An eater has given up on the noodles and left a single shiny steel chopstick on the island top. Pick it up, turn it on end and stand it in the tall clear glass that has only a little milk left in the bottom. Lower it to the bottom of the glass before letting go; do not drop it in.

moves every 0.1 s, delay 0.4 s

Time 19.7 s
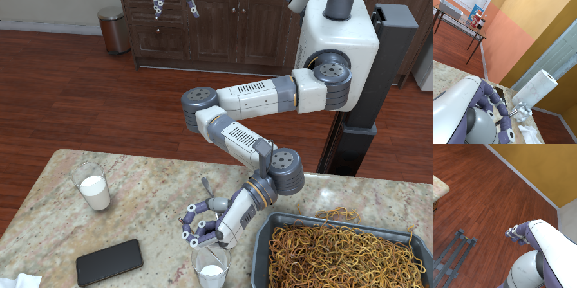C546 R467616499500600500401500514096t515488623i521606624m504606625r487607622l472604602e519592572 L481638328404528504504500600000t518464606i519448607m506455563r490457556l478458551e488643418

L500509500
L500508500
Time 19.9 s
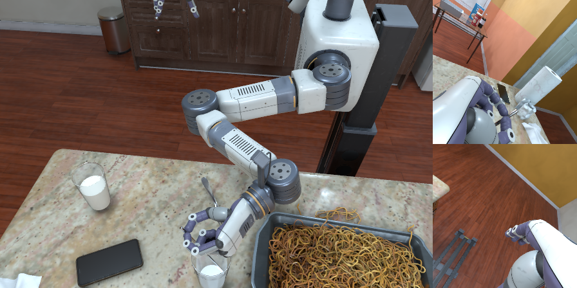C546 R467616500500600500401500514096t515488623i521606624m504606625r487607622l472604602e519592572 L482645328404528504504500600000t518464606i519448607m506455563r490457556l478458551e488646419

hold
hold
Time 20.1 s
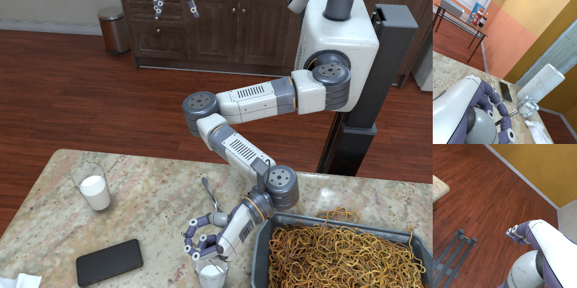C546 R467616499500600500401500514096t515488623i521606624m504606625r487607622l472604602e519592572 L482649328404528504504500600000t518464606i519448607m506455563r490457556l478458551e488649420

L500500500
hold
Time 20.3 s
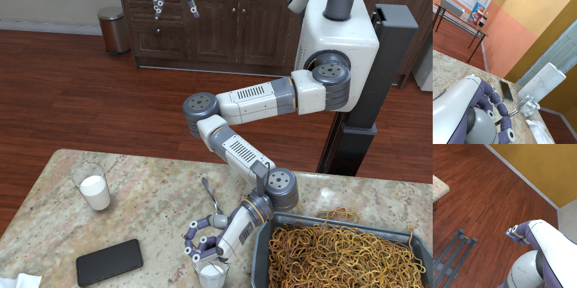C546 R467616500500600500401500514096t515488623i521606624m504606625r487607622l472604602e519592572 L482651328404528504504500600000t518464606i519448607m506455563r490457556l478458551e488650420

hold
Lt500495497i501506496
